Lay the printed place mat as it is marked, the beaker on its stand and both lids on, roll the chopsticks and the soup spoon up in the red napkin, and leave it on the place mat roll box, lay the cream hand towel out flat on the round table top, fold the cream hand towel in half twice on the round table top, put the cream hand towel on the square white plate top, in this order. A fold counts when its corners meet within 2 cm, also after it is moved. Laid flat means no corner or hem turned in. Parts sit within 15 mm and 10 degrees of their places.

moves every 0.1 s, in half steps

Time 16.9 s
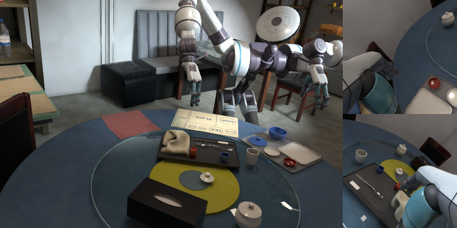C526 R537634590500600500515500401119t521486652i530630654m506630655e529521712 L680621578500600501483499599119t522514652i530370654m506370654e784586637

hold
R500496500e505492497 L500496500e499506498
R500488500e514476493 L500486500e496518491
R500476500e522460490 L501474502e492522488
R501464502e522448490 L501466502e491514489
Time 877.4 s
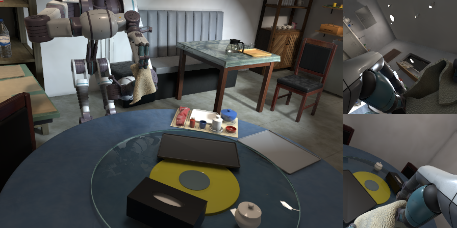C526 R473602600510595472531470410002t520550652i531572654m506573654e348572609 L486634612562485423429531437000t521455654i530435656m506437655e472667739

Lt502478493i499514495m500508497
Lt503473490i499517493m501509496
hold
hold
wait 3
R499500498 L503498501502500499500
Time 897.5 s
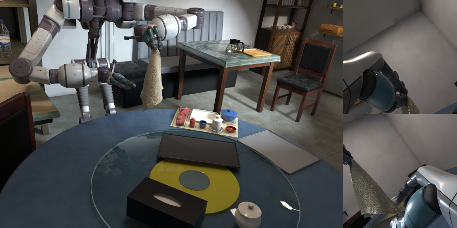C526 R456641629592520467475466409036t521529653i530586655m506586654e304640643 L489582609539554425475584547000t523453654i532435656m506440654e543560742

hold
hold
L500500500502500499500
hold
hold
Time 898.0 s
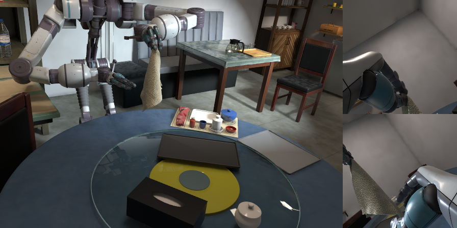C526 R456641629592520467475466409036t521529653i530586655m506586654e304640643 L489582609539554425475584548000t523453654i532435656m506440654e543560742

hold
hold
hold
hold
hold
L500500500501500502500
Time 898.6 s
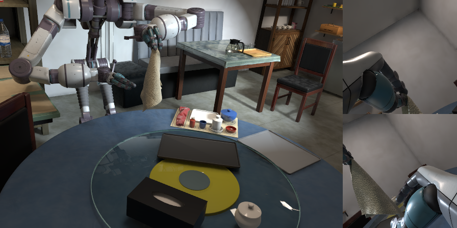C526 R456641629592520467475466409036t521529653i530586655m506586654e304640643 L489582609539554425475584548000t523453654i532435656m506440654e543560742

L500502500504498502500
L503504501508496505500e495488492
L503508501510494508500
L503508501515490512500
L506514501518488512500
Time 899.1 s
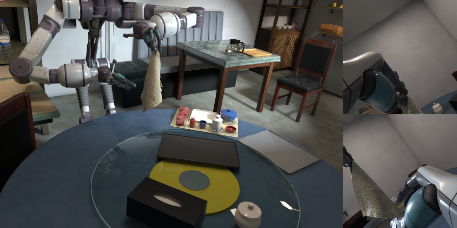C526 R456641629592520467475466409036t521529653i530586655m506586654e304640643 L490585609539563433467578554000t523453654i532435655m506440654e543558740

L507512500520488513500
L507514500521488515500e495482484
L504514499521488515500e492480481
L504514499521488515500e494484483
L507512500521488515500e492488484
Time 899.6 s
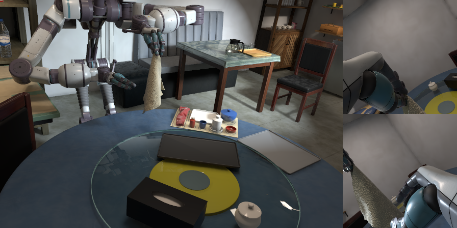C526 R456640629592520467475466409036t521529653i530586655m506586654e304640643 L491588610536577447454564561000t523453654i532436655m506440654e541555736

L508516502521488515500e492492484
L507516500520488513500e490490480
L506514498519486514500e491490479
L507514500519486514500e487490477
L507514500517484515500
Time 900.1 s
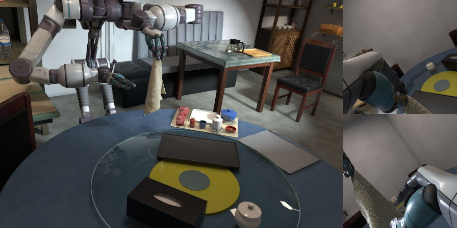C526 R456641629592520467475466409036t521529653i530586655m506586654e304640643 L493593611530589465439546565000t523454654i532436655m506440654e539553731

L504508499513482513500
L504512499512480511500
L504512499508478509500
L503508498505476508500
L502508499504474509500
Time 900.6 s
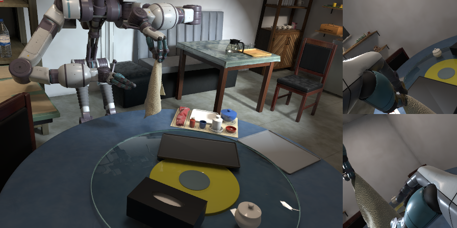C526 R456641629592520467475466409036t521529653i530586655m506586654e304640643 L494596611526594479423533554000t522453654i532436655m506440654e535553724

L502506499504474509500e481500467
L504508499505474508500
L504506499505474508500
L502508499504474509500e483490473
L502508499504474509500e482470476
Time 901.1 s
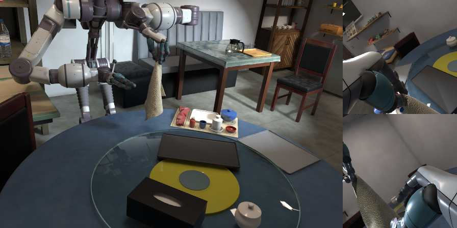C526 R456641629592520467475466409036t521529653i530586655m506586654e304640643 L495598611522597487411525538000t522453654i532436655m506440654e531554717

L503508501505474508500e480460477
L503508501505474508500e479460478
L504506499504474509500e480462480
L504508499504474509500e477460479
L504510499505474508500e477464479
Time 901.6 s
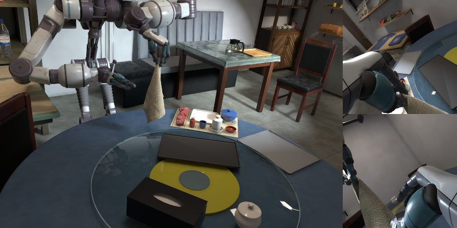C526 R456641629592520467475466409036t521529653i530586655m506586654e304640643 L495601612516599495403516517000t522453654i532436655m506440654e526544712

L503502498504476507500e476460482
L503508501504480507500e482478483
L503506501502484506500e489484490
L503502501502488506500e492484495
L503498501502492503500e490478495
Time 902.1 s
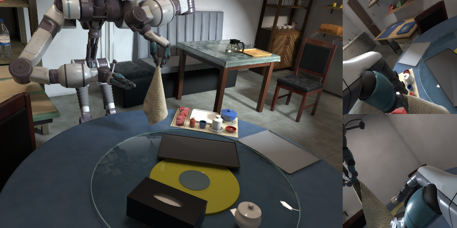C526 R456641629592520467475466409036t521529653i530586655m506586654e304640643 L496602612510599500401510501000t522453654i532436655m506440654e522538708

L500498500
hold
hold
hold
hold
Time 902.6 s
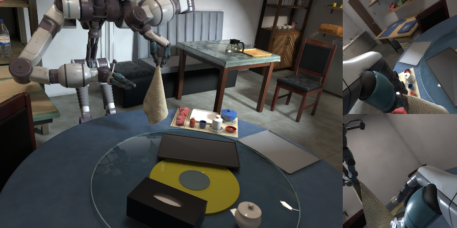C526 R456641629592520467475466409036t521529653i530586655m506586654e304640643 L496602612510599501401510499000t522453654i532436655m506440654e521536708

hold
hold
hold
hold
hold
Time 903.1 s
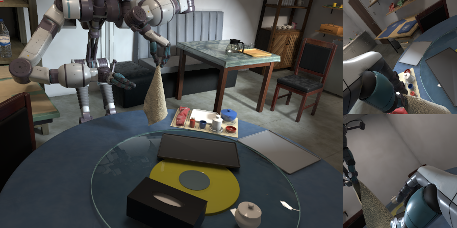C526 R456641629592520467475466409036t521529653i530586655m506586654e304640643 L496602612510599501401510499000t522453654i532436655m506440654e521536708

hold
hold
hold
hold
hold
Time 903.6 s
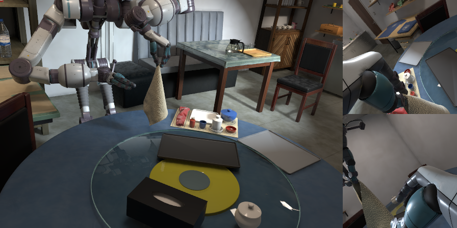C526 R456641629592520467475466409036t521529653i530586655m506586654e304640643 L496602612510599501401510499000t522453654i532436655m506440654e521536708

hold
hold
hold
hold
hold
hold
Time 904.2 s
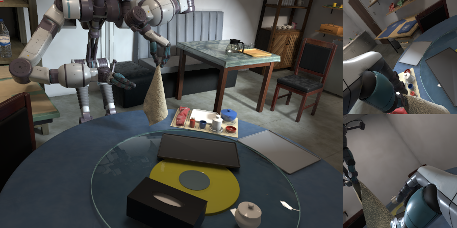C526 R456641629592520467475466409036t521529653i530586655m506586654e304640643 L496602612510599501401510499000t522453654i532436655m506440654e521536708

hold
hold
hold
hold
hold
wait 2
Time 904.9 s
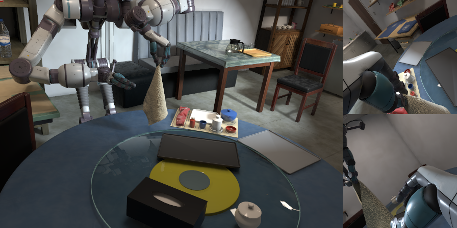C526 R456641629592520467475466409036t521529653i530586655m506586654e304640643 L496602612510599501401510499000t522453654i532436655m506440654e521536708

hold
hold
hold
hold
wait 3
Rt500498500i500502500m500502500 L500500500500498500500e498492501
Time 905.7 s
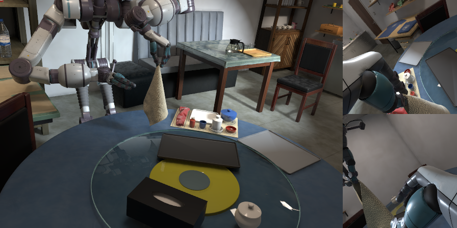C526 R456641629592520467475466409036t521529653i530586655m506586654e304640643 L496602612510599501401510499000t522453654i532436655m506440654e521536708

R503502501500502500500 L500500500500496500500e492480498
R504502502500504500500 L499500498498492501500e490480495
R505500504502506499500 L499498498498486501500e486476493
R507506507503510501500 L500504500501482502500e480474487
R510498505503512501500 L499494498500480500500e473464484
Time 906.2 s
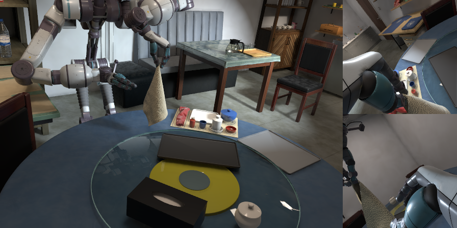C526 R457641629591520463471467410040t521527653i530588655m505588654e307643644 L496602612509600501401509490000t522453654i532436655m506440654e518531706

R513502508501512502500 L497496499500478500500e471464481
R512506511501514502500 L497502499501476502500
R517504511502516499500e527520511 L498496497499476503500e465462482
R517506511503518501500e551534517 L499500498499474503500e462456482
R517502508503518501500e556534516 L499494498498474501500e459454484
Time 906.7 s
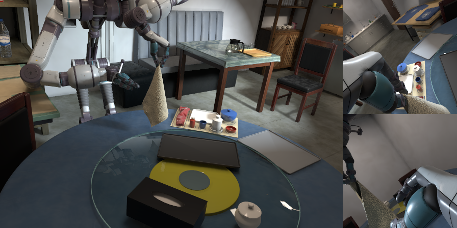C526 R460641631586520452460468414040t521527653i530588655m505588654e318648647 L495601611508600502405508470000t521453654i532437655m506440654e510521702

R515508512503518501500e554538520 L497502499501476502500e466474481
R517500508502518499500e554526520 L501494497500476500500
R517502511503518501500 L499496498500476500500
R517504511503518501500e550532532 L498502501500476500500e477496484
R517504511501518502500e548536540 L499500498499476503500e471482485
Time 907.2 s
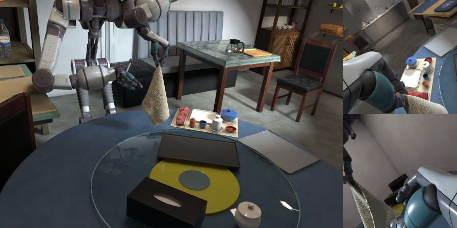C526 R464643633577522440447470421040t521527653i530588655m505588654e331656653 L495601611507600503414507450000t521453654i532437655m506440654e503518698

R517504511501518502500e548538545 L498498497499476503500
R515504512502516499500e547536546 L497496499498476501500
R515504509502516499500e545534547 L499500498500476500500
R515502509503516501500e543530548 L499498498500476500500
R514502507503516501500e539526546 L499500498501476502500
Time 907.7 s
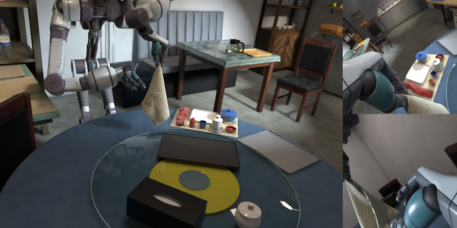C526 R468644635567524430436471429040t521527653i530588655m505588654e342665665 L494601611505600504426506433000t521453654i532437655m506440654e499518694

R512504507502512499500e533524543 L500500500501478502500
R509504506500510500500e525520539 L499500498499480503500
R506502506500508500500e520518537 L497498499498484501500
R505500504500506500500e515516533 L498498501500490500500
Re509514528 L498500501500494500500
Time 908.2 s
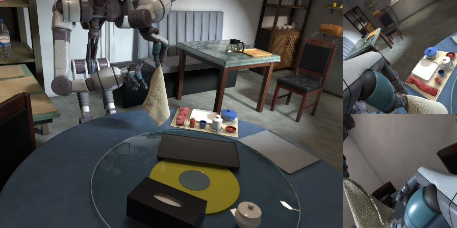C526 R470644636561524425430472434040t521527653i530588655m505588654e349670675 L494601611503600504437505422000t521453654i532437655m506440654e498521692

R503500501500502500500
hold
hold
hold
hold
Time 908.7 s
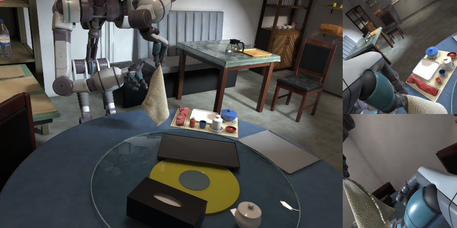C526 R470644636561524424430472435040t521527653i530588655m505588654e349671677 L494601611503600504438505421000t521453654i532437655m506440654e498521692

hold
hold
hold
hold
hold
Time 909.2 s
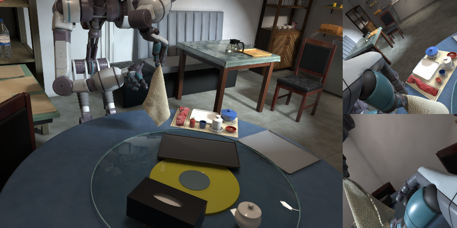C526 R470644636561524424430472435040t521527653i530588655m505588654e349671677 L494601611503600504438505421000t521453654i532437655m506440654e498521692

hold
hold
hold
hold
hold
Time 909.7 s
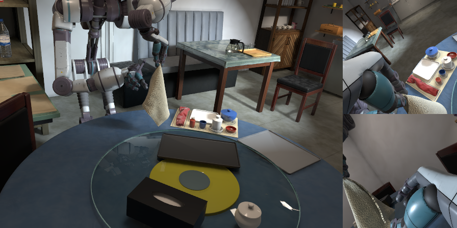C526 R470644636561524424430472435040t521527653i530588655m505588654e349671677 L494601611503600504438505421000t521453654i532437655m506440654e498521692

hold
hold
hold
hold
hold
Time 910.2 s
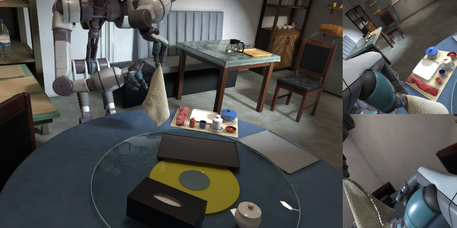C526 R470644636561524424430472435040t521527653i530588655m505588654e349671677 L494601611503600504438505421000t521453654i532437655m506440654e498521692

hold
hold
hold
hold
hold
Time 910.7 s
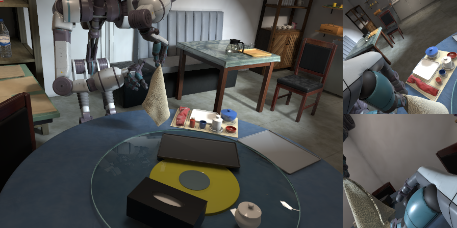C526 R470644636561524424430472435040t521527653i530588655m505588654e349671677 L494601611503600504438505421000t521453654i532437655m506440654e498521692

hold
hold
hold
hold
R502500499500502500500
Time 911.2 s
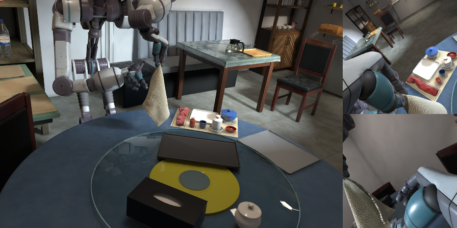C526 R470644636561524424430472435040t521527653i530588655m505588654e349671677 L494601611503600504438505421000t521453654i532437655m506440654e498521692

R504502499502506499500
R512502500503510498500
R517502501503514498500
R520500501503518498500e554510546
R520502501505520497500e559514564
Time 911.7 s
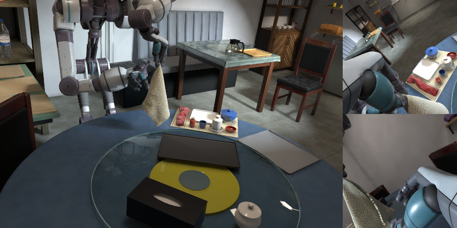C526 R473645636552525419422475442040t521527653i530588655m505588654e357672682 L494601611503600504438505421000t521453654i532437655m506440654e498521692

R520502501505520497500
R522502500505520497500e561494520 L500500500
R521500499505520497500e562486503
R522502497505520497500e559480492
R519504497506518498500e556478490
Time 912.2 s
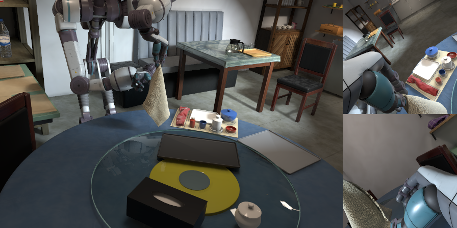C526 R477645636539527412413479455040t521527653i530588655m505588654e372671688 L494601611503600504438505421000t521453654i532437655m506440654e498521692

R519500500506516498500e549478492
R513500501503514498500e538488504
R509500499502510499500e527496511
hold
hold
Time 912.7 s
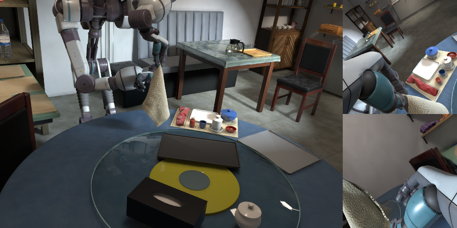C526 R480646635530529409409481463040t521527653i530588655m505588654e381668689 L494601611503600504438505421000t521453654i532437655m506440654e498521692

hold
L500500500
R501500502
hold
hold
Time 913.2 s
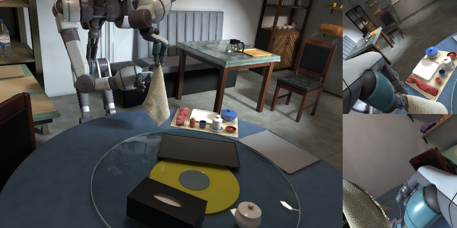C526 R480646635531529409409481463040t521527653i530588655m505588654e381668689 L494601611503600504438505421000t521453654i532437655m506440654e498521692

R501500502
hold
hold
hold
hold
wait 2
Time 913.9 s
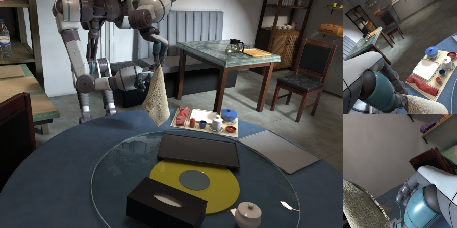C526 R480646636531529409409481463040t521527653i530588655m505588654e381668689 L494601611503600504438505421000t521453654i532437655m506440654e498521692

hold
hold
hold
hold
R499500498t500497500i500504500m500504500
R498500494501500497500t500493500i500507500m500507500
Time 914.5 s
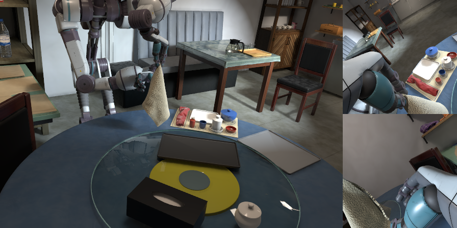C526 R480646635531529409409481463041t521527653i530589655m505589654e381668689 L494601611503600504438505421000t521453654i532437655m506440654e498521692

R496502491501502497500t500490500i500510500m500510500
R496504486t500489500i500511500m500511500
R495504484498504497500t500492500i500508500m500508500
R495504482e498496489
R495504482499504496500e498494487
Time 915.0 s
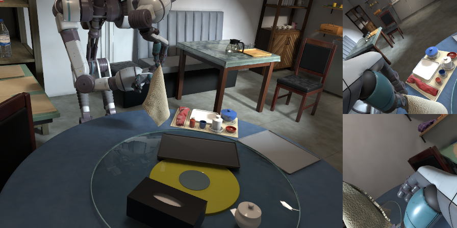C526 R479646632530528409408483465068t521514653i530602655m505603654e381668688 L494601611503600504438505421000t521453654i532437655m506440654e498521692

R494502480499504496500
R495504482499504496500
R496504483499502496500
R495502484499502496500e498496489
R494502483498504497500e498496487
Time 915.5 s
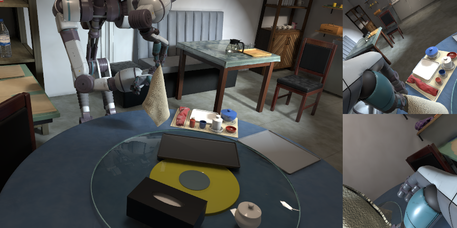C526 R478647627528526408406487468068t521513653i530603655m505603654e380667686 L494601611503600504438505421000t521453654i532437655m506440654e498521692

R495502482498504497500e500494488
R498504482e501496490
R502500482501502497500e502494489
R503502483e504494488
R506500484e505490485
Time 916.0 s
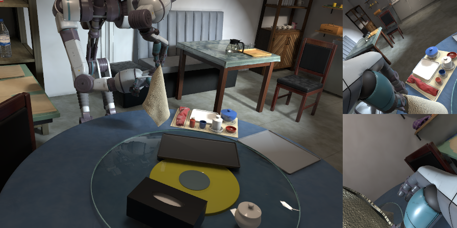C526 R477648623526525407405489470068t521513653i530603655m505603654e381666683 L494601611503600504438505421000t521453654i532437655m506440654e498521692

R508500483e505490482
R510500482e505490482
R508502483e503490483
R508500483e503490483
R508500483e503490483
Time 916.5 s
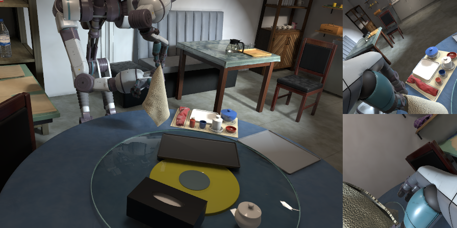C526 R479647618526525407405489470068t521513653i530603655m505603654e382663678 L494601611503600504438505421000t521453654i532437655m506440654e498521692

R508502483e505490485
R508500483e503488483
R506500484e502490484
R503500486e500492486
R500500488
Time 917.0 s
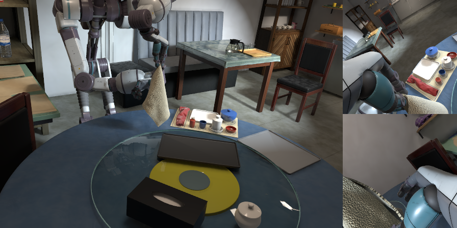C526 R481648615526525407405489470068t521513653i530603655m505603654e384661675 L494601611503600504438505421000t521453654i532437655m506440654e498521692

R497500492
R494500494
R492500495
R492500495
R492500495e492510510
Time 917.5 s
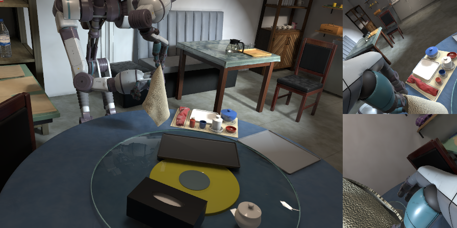C526 R479648612526525407405489470068t521513653i530603655m505603654e382661674 L494601611503600504438505421000t521453654i532437655m506440654e498521692

R491500494e493510512
R492502495e493508507
R494496494e493504504
R494500494e495508510
R495500496e495506510
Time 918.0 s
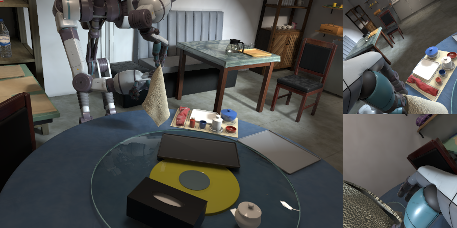C526 R478648611526525407405489470068t521513653i530603655m505603654e381663676 L494601611503600504438505421000t521453654i532437655m506440654e498521692

R496502498
hold
hold
hold
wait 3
R497500499
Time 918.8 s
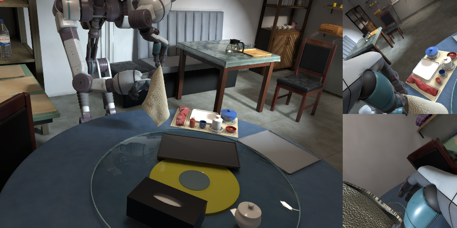C526 R477648611526525407405489470068t521513653i530603655m505603654e380663677 L494601611503600504438505421000t521453654i532437655m506440654e498521692

hold
hold
hold
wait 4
R498500501t501501500i500499500m500499500
R498500504t501503500i500498500m500498500
